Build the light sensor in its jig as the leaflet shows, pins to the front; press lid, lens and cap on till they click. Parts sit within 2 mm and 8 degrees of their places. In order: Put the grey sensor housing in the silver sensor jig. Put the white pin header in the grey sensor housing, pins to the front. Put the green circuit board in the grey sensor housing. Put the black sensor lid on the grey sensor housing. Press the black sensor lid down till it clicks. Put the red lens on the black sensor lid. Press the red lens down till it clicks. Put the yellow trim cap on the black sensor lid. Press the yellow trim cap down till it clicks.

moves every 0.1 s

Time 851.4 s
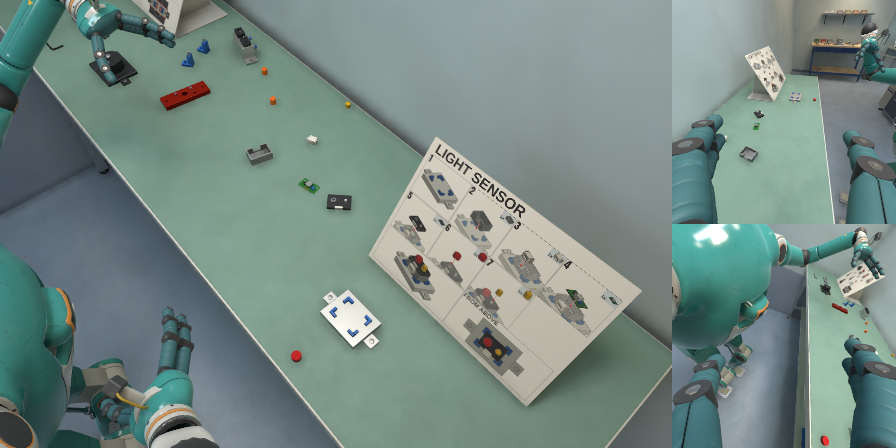C555 R438674315448550569560463571126t500425646i512574647m488574647e447706236 L406664469574533441437504423126t500575645i512426647m488426647e316695472

hold
L497500497
L491500492
L484500484
L476500476
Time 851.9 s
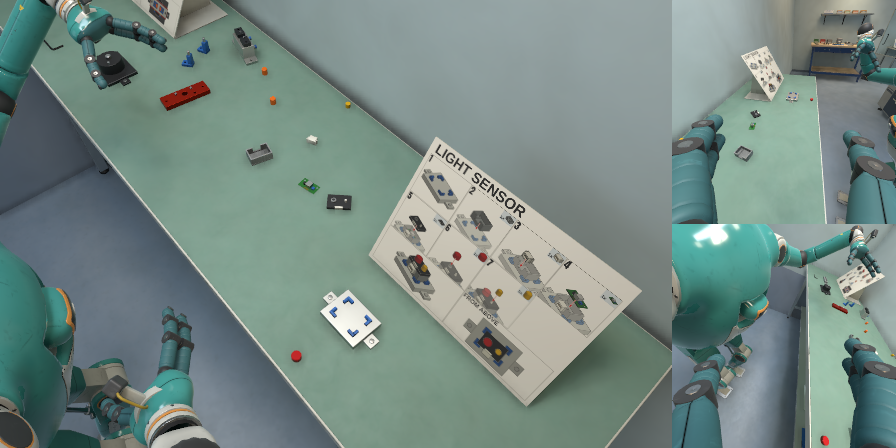C555 R438674315448550569560463571126t500425646i512574647m488574647e447706236 L401664464574533441437504423126t500575645i512426647m488426647e314697471

L472499472
L470499470
L473500472
L478500477
L483500483
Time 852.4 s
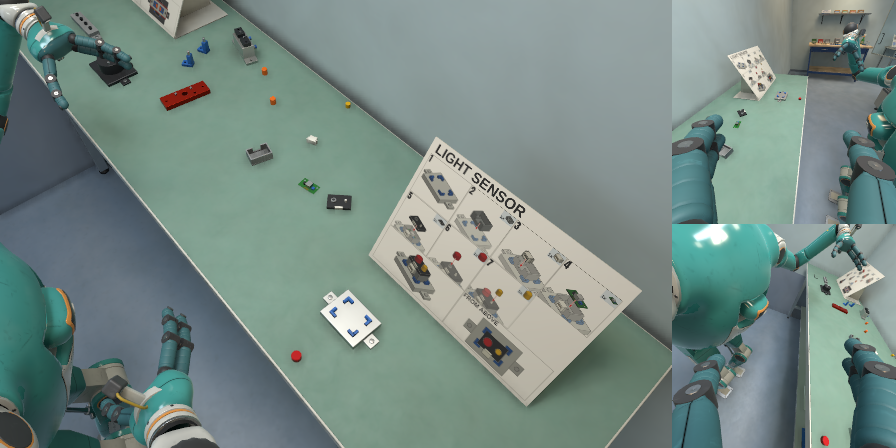C555 R437674315448550569560463571126t500425646i512574647m488574647e447706236 L387664450574533442437504422126t500575645i512426647m488426647e306707467

L489500489
L494500494
hold
hold
hold
B502500495
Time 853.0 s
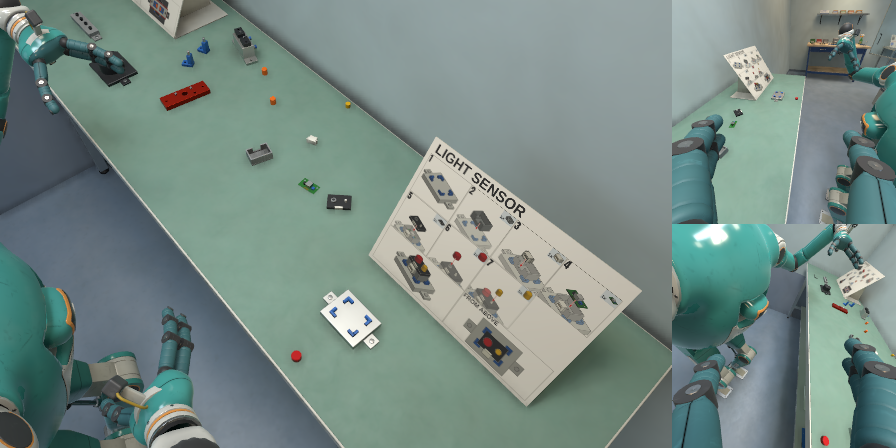C555 R438674315448550569560463571126t500425646i512574647m488574647e447706236 L385664447574534441437504423126t500575645i512426647m488426647e305708466

B507499483
B514499468
B521498453
B526497440
B529497433
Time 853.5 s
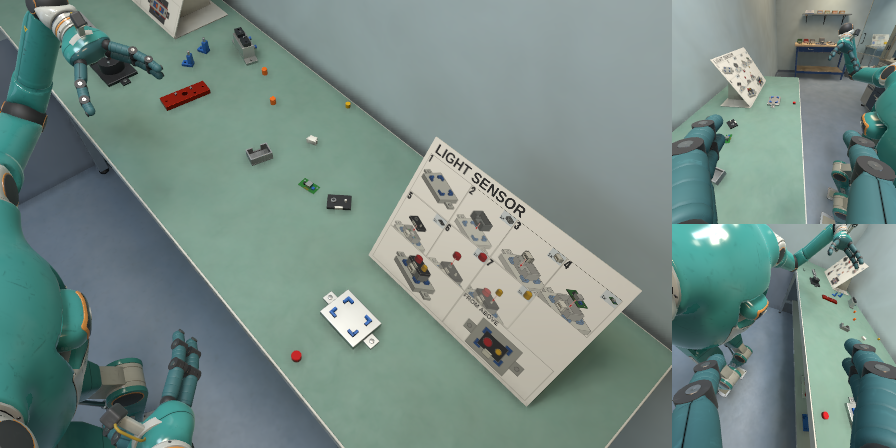C555 R442674305458551575569463563126t500425646i512574647m488574647e441706226 L408664444565534432427504432126t500575645i512426647m488426647e332708473

B530497430
B530496431
B527497436
B523497446
B518498459
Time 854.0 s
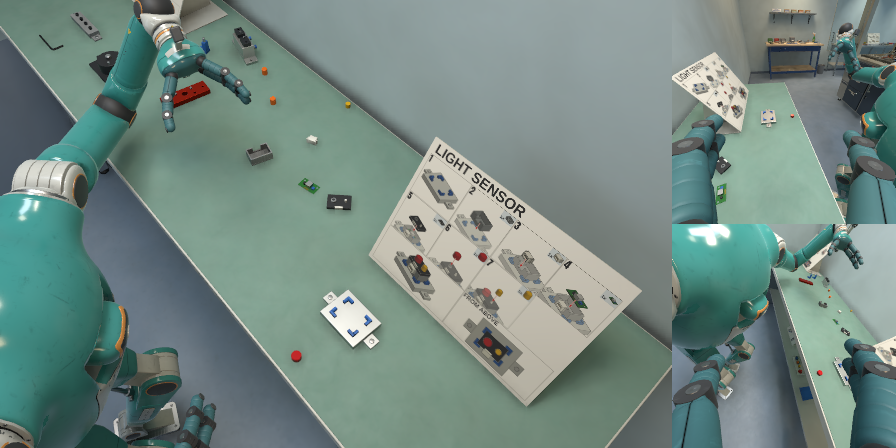C555 R448674287478550583582463544126t500425646i512574647m488574647e427706210 L448664429546534418412504452126t500575645i512426647m488426647e380708476

B511499474
hold
hold
hold
hold
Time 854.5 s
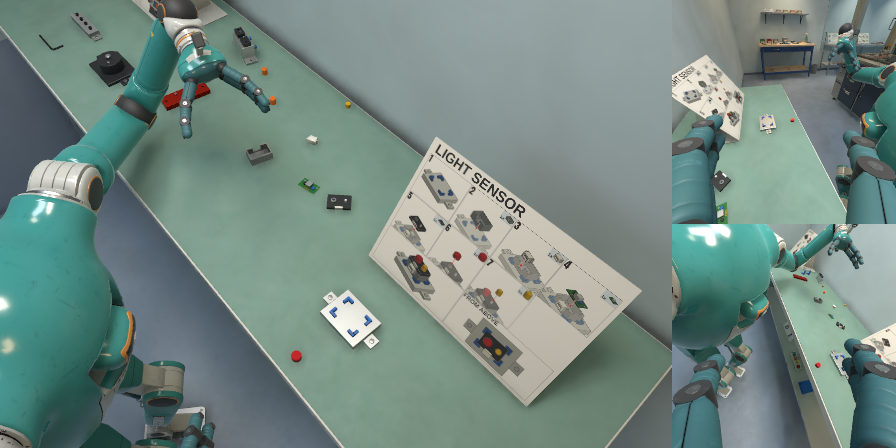C555 R447674283481550584584463541126t500425646i512574647m488574647e424706208 L454664426543534416410504456126t500575645i512426647m488426647e389708476

hold
L509503501503500502500t500495500i500505500m500505500
L517507503506500504500t500488500i500512500m500512500
L529511506511501507500t500488500i500512500m500512500
L539516510514502509500t500490500i500511500m500511500
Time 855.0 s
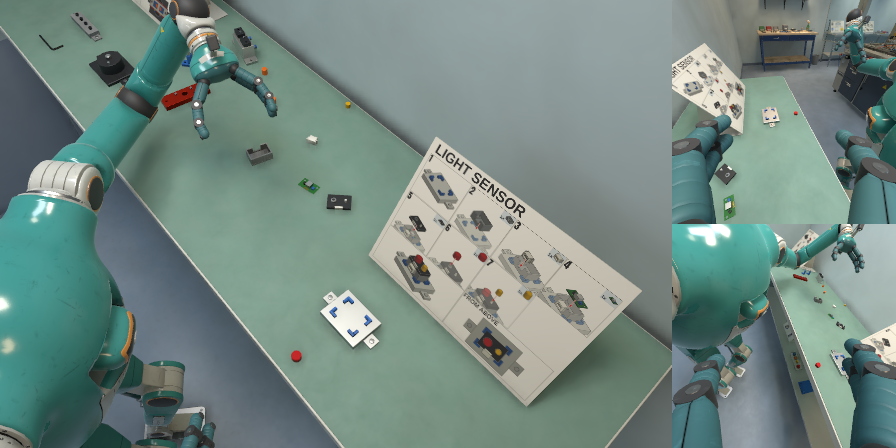C555 R447674283481551584584463541126t500425646i512574647m488574647e424706208 L461667427540543419410503457111t500565646i512437647m488437647e392701477

L544519513516503511500t500493500i500511500m500511500
L542521515516503512500t500495500i500511500m500511500e513435502
L529516514512501509500t500495500i500511500m500511500e506443498
L516511511508500505500t500494500i500511500m500511500e502464497
L510509508505500503500t500492500i500504500m500504500
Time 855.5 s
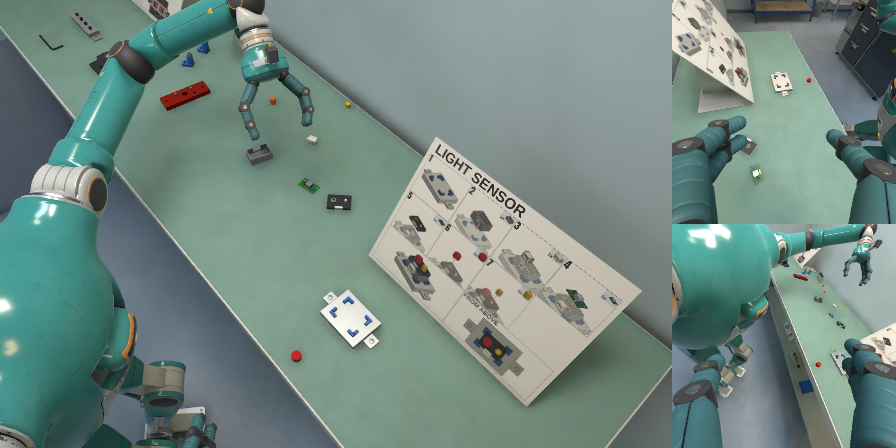C555 R448675283481550584584464541126t500425646i512574647m488574647e425706208 L479677434527567431408496461086t500555646i512453647m488453647e398675478

L510505507504501503500t500492500i500504500m500504500
L511511507504501504500t500491500i500503500m500503500e505475494
L510506508505501503500t500501500i500502500m500502500e507482495
L509507508505500503500t500492499i500510499m500510499e512494497
L510511513506501504500t500498500i500502500m500502500e522512499
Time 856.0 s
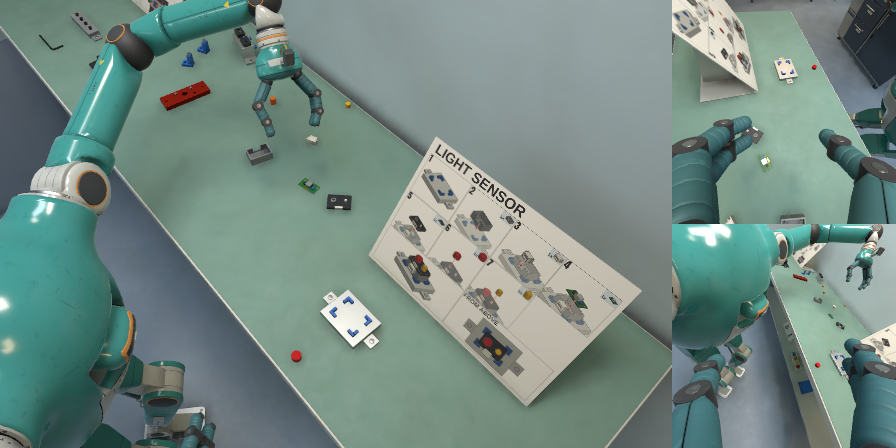C555 R448674283481551584584463541126t500425646i512574647m488574647e424706208 L484680438522574436408494462072t500547646i512458647m488458647e401664475

L513524524510502508500t500496500e533523497
L511531532514502510500t500499500i500497500m500497500e531516495
L501535535516501510500
L487534535517500507500
L476535533518499506500
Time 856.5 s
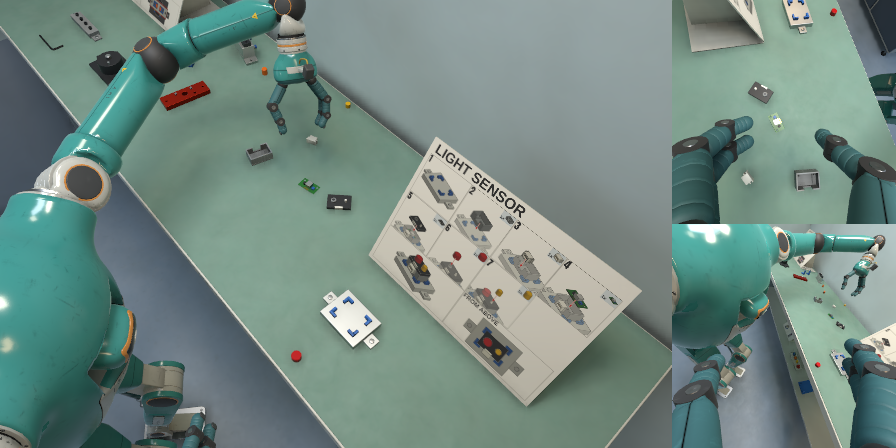C555 R448674283481550584584463541126t500425646i512574647m488574647e424706208 L485696455509589455408490462067t500543646i512458647m488458647e411671474

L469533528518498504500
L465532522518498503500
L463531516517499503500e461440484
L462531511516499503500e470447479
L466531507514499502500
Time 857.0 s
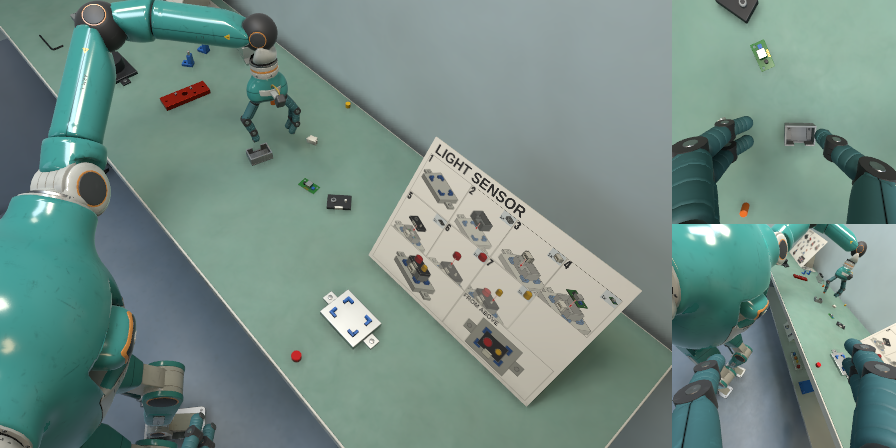C555 R448675283481550584584463541126t500425646i512574647m488574647e424706208 L467715467503599486410497457067t500543646i512458647m488458647e391647470

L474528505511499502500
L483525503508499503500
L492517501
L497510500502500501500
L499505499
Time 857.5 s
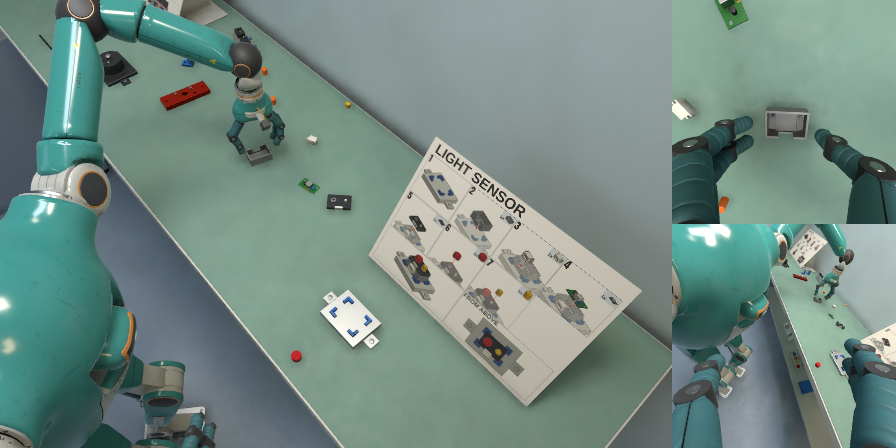C555 R448674283481550584584463541126t500425646i512574647m488574647e424706208 L459726469500600499410500456067t500543646i512458647m488458647e389641467

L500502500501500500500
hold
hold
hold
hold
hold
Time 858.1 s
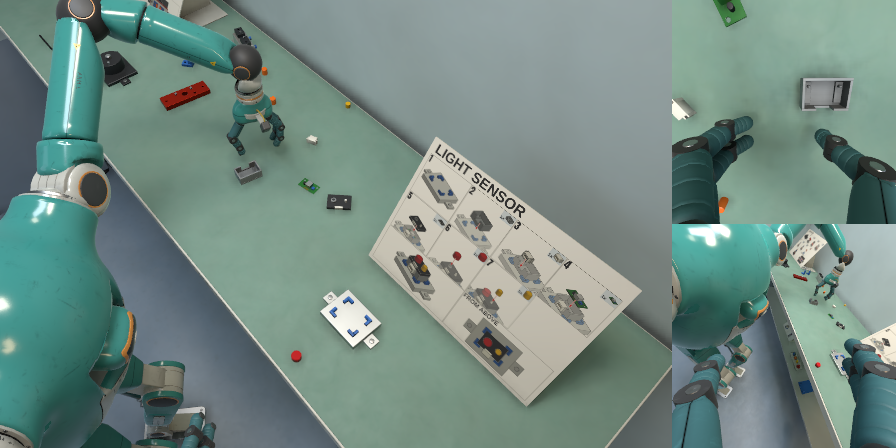C555 R448674283481550584584463541126t500425646i512574647m488574647e424706208 L459726469500600500410500456067t500543646i512458647m488458647e389642467

L499496499500496500500t500495500i500505500m500505500
L496492499500490499500
L490489499502482495500t500495500i500505500m500505500
L485489498504476490500t500495500i500505500m500505500
L482489497505473486500t500495500i500505500m500505500e467472476
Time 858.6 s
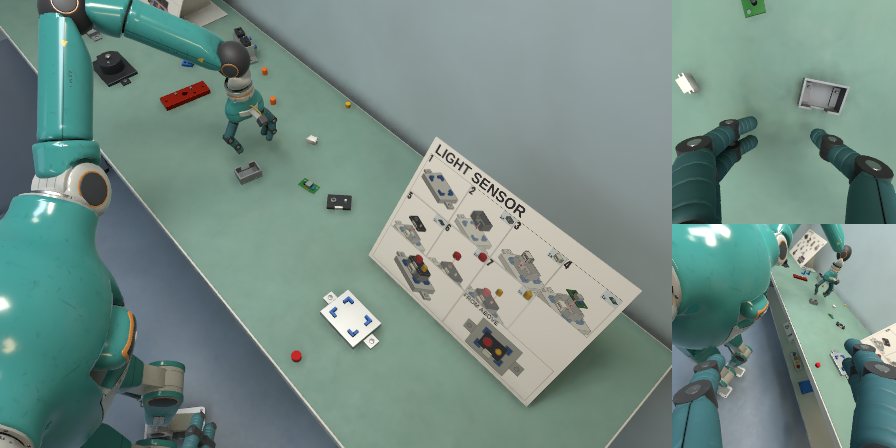C555 R448674283481550584584463541126t500425646i512574647m488574647e424706208 L455723468507600504424508435056t500537646i512464647m488464647e383633461

L481491495505472484500t500493499i500505500m500505500e460482480
L482494492502471484500t500498500i500502500m500502500e461491484
L485497488498470486500e466500491
L494501485493470493500e482512506
L502504484490469500500e501516515
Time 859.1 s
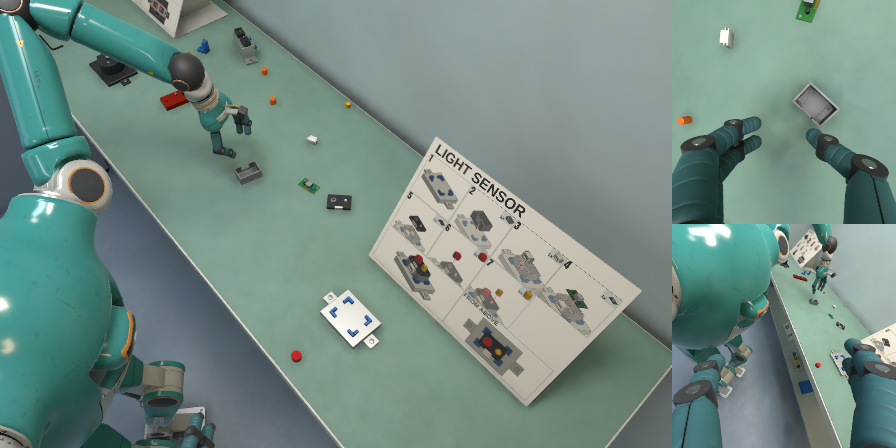C555 R447674283481550584584463541126t500425646i512574647m488574647e424706208 L447720463526596514472521406049t500533646i512467647m488467647e366630455

L507507485488469506500e519514518
L509507487488470509500
L510507488489470510500
L510508489491471510500
L508508491493474509500
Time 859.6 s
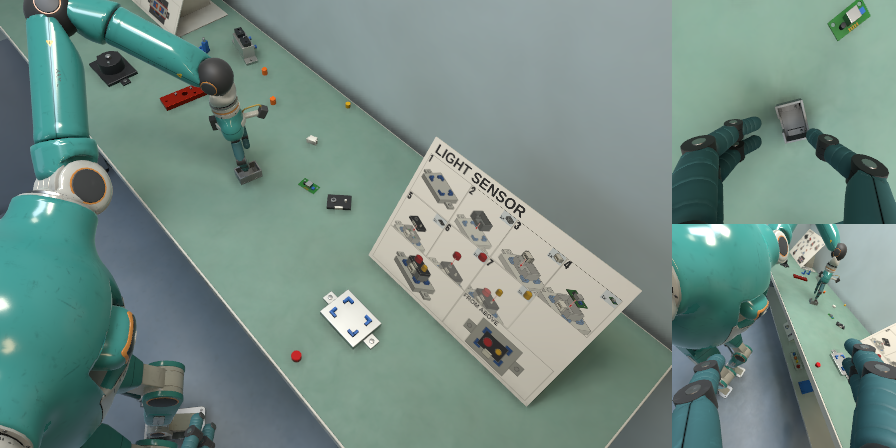C555 R448674283481551584584463541126t500425646i512574647m488574647e424706208 L451724456506600503526502403049t500533646i512467647m488467647e379637464

L506507493496479506500
L504506496498486503500
L502504498499491501500
L501502499500495500500
hold
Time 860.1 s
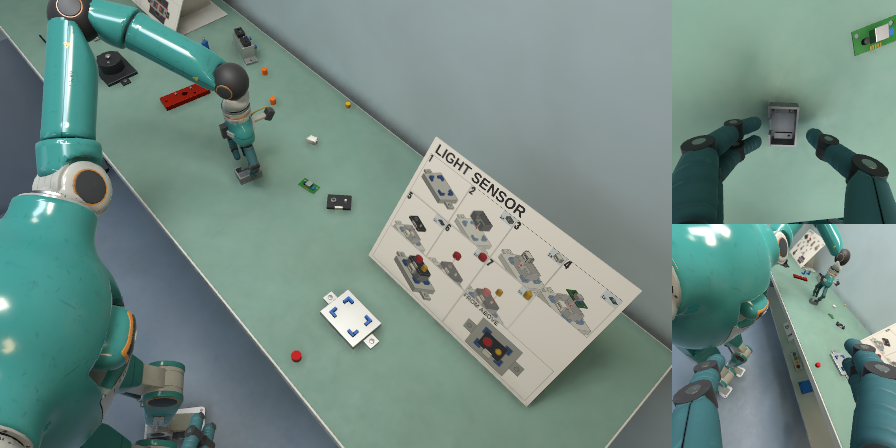C555 R448674283481551584584463541126t500425646i512574647m488574647e424706208 L453726454500600500549500413049t500533646i512467647m488467647e385641467

L500501500
hold
hold
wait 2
L499506500
L497512500500499500500
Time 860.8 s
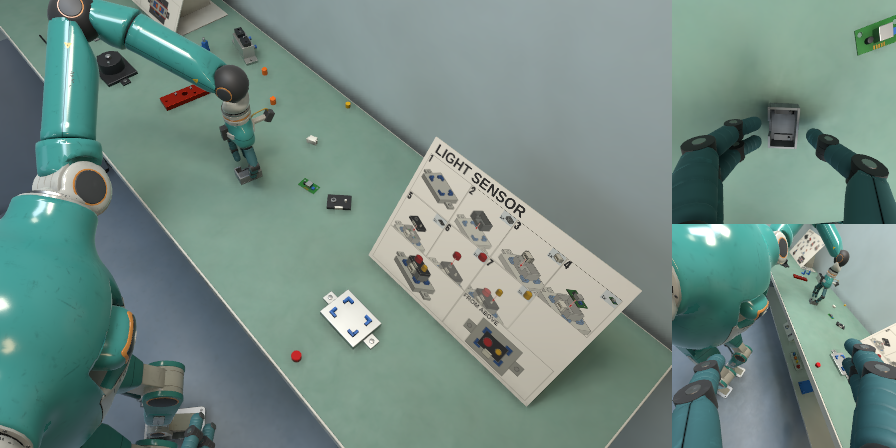C555 R448674283481550584584463541126t500425646i512574647m488574647e424706208 L453728454500600500549500413049t500533646i512467647m488467647e385642467

L498513500
L499510500
L500506499
hold
hold
L500500500t500495500i500504500m500504500
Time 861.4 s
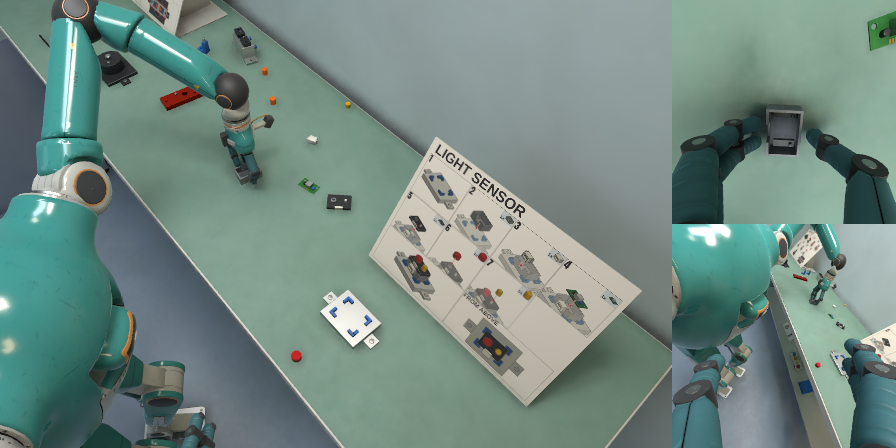C555 R448674283481550584584463541126t500425646i512574647m488574647e424706208 L452732454500600500550500413049t500533646i512467647m488467647e386643468

Li500505500m500505500
Lt500495500i500505500m500505500
Lt500495500i500505500m500505500
Lt500496499i500502499m500502499
Lt500488497i500508498m500508498
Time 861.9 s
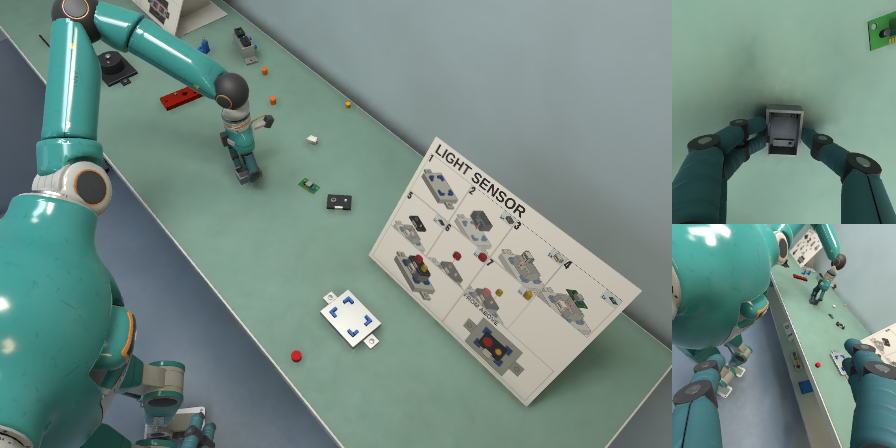C555 R448674283481550584584463541126t500425646i512574647m488574647e424706208 L452732454500600500550500413036t500527646i512473647m488473647e386643468

Lt500483494i500513496m500513496
Li500513497m500513497
L500499500
L500496500t500487496
L500493500i500511497m500511497
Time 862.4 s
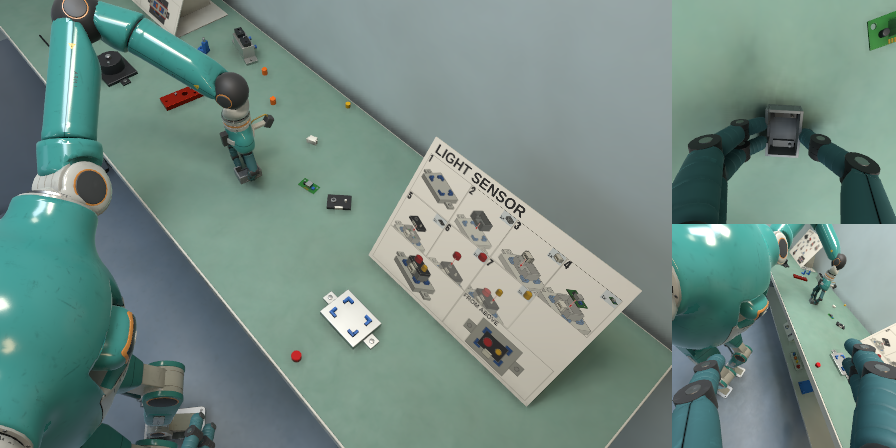C555 R448674283481550584584463541126t500425646i512574647m488574647e424706208 L452731454500600500550500413033t500524645i512474646m488474646e386642468

L500491501t500488497i500510498m500510498
L500491500t500489497
L500494500i500509498m500509498
Lt500490497i500508498m500508498
Lt500491497i500507498m500507498
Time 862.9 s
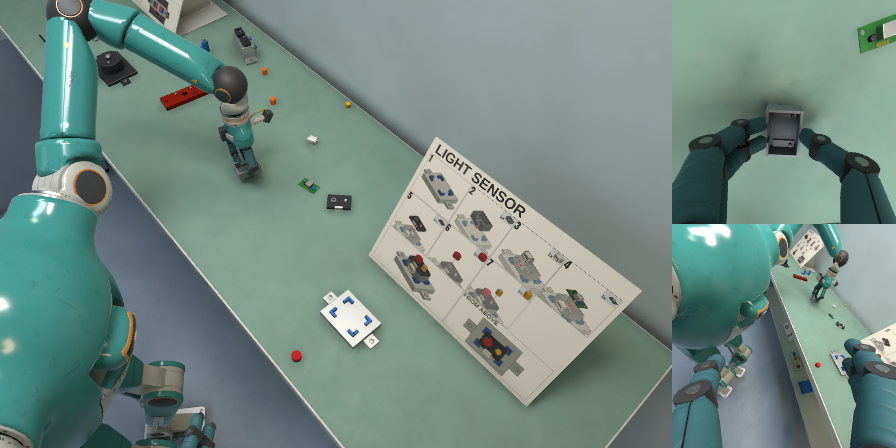C555 R448674283481550584584463541126t500425646i512574647m488574647e424706208 L452728454500600500550500413033t500525645i512475646m488474646e385641467

Lt500492498
L501499499i500506499m500506499
L503492496500496500500
L506485492501492499500
L513481480502486496500
L519480467503481492500t500493498
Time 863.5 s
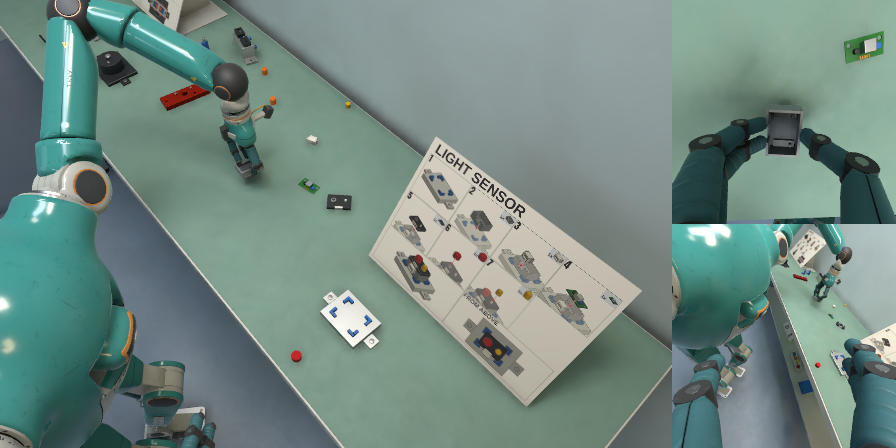C555 R448674283481550584584463541126t500425646i512574647m488574647e424706208 L455723450503600502560500420034t500525645i512474647m488474647e385641467

L524483459504478487500
L526487456503478482500
L525492458500479480500i500505499m500506499
L523495460498481480500e533556520
L524496460494481481500t500494499
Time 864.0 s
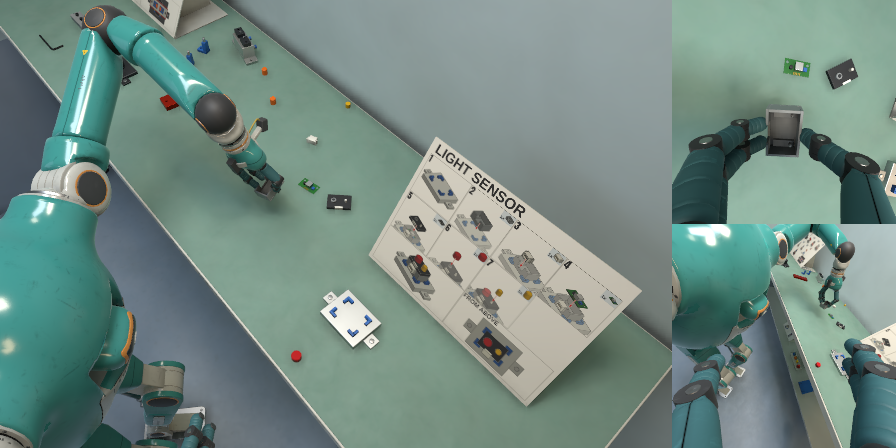C555 R447674283481551584584463541126t500425646i512574647m488574647e424706208 L468716428531594511582479447034t500525645i512474647m488474647e397657474

L528496457490480481500
L529497454486480485500m500505499e557555492
L529498453484481490500t500494498e557540481
L529499454483481497500t500495498i500504499m500504499e558533472
L529501454482481504500t500496499i500503499m500503499e557528465
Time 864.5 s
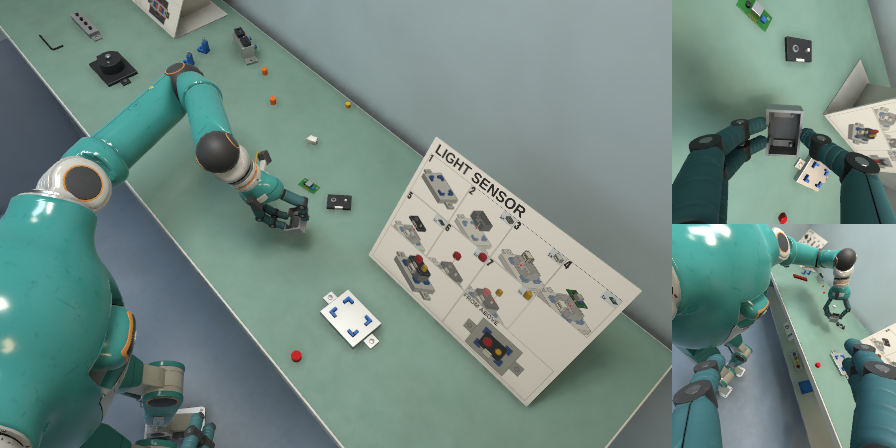C555 R448674283481551584584463541126t500425646i512574647m488574647e424706208 L484714404549587503587452488034t500526646i512474647m488474647e428686468

L530501454484480511500e555513460
L531502454487480517500t500494499i500505499m500505499e552493456
L531504453491479520500t500492498e548480453
L530505454494478521500i500506499m500506499e543476449
L530507455496478520500e538479445
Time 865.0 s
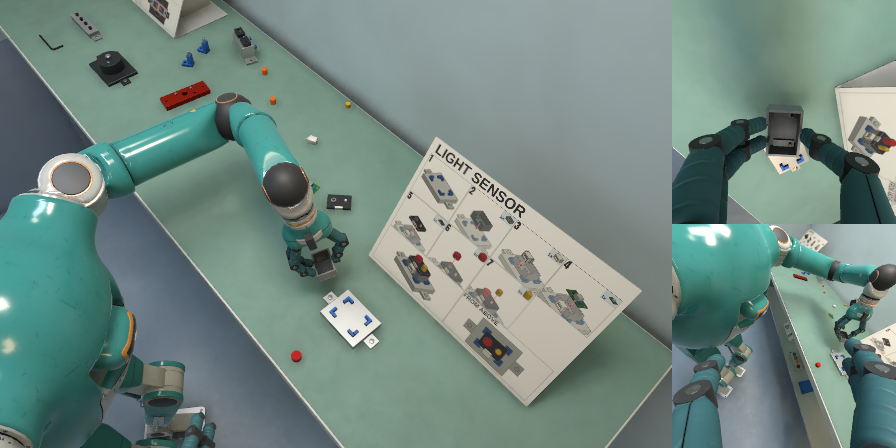C555 R448674283481551584584463541126t500425646i512574647m488574647e425706208 L500716379520598497593482532034t500525646i512474647m488474647e455682443

L529509457499478517500t500493498e532482442
L525512463500480512500i500505499m500505499e524491448
L521514470501483507500t500494499e516499457
L514515481500487503500t500495499i500504499
L507512490500492501500m500504499
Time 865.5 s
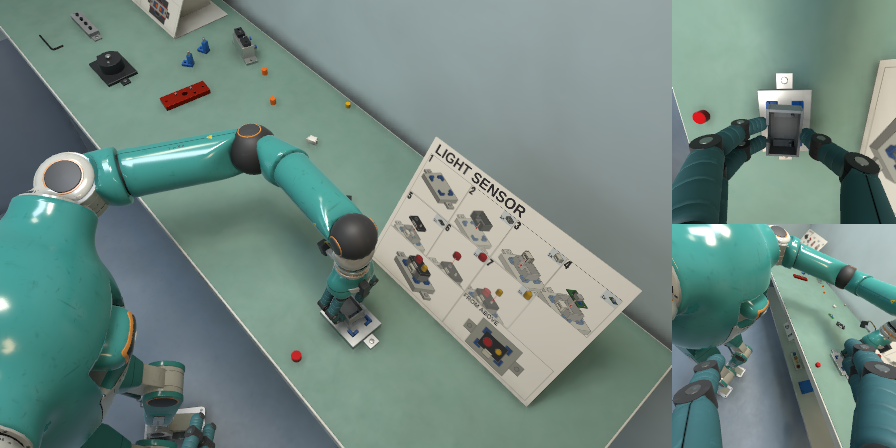C555 R448674283481551584584463541126t500425646i512574647m488574647e424706208 L511723360499600500579501562034t500526646i512474647m488474647e466678418

L503509496500496500500t500495499
L501504499500498499500t500496499i500503499m500503499
hold
L500500500
hold
Lt500495498i500504499m500504499
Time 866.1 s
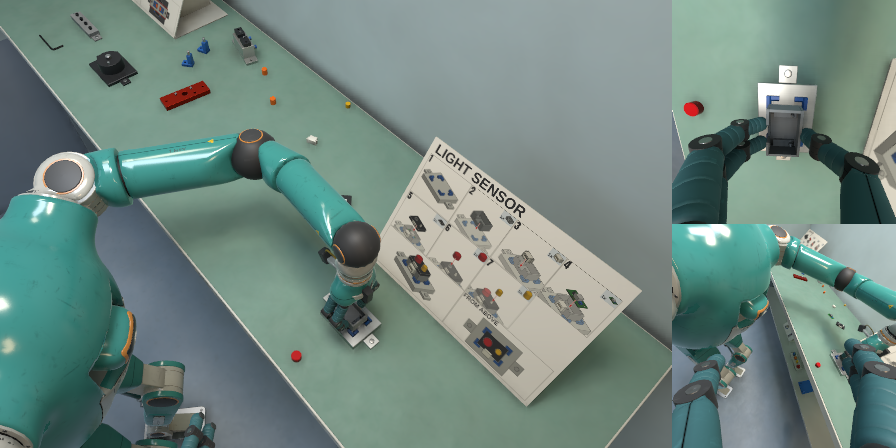C555 R448674283481550584584463541126t500425646i512574647m488574647e424706208 L512725359499600500576501565034t500526646i512474646m488474647e467680416

Lt500494498
Lm500505499
Lt500493498i500506499m500506499
Lt500491498i500507499m500507499
hold
L500501501
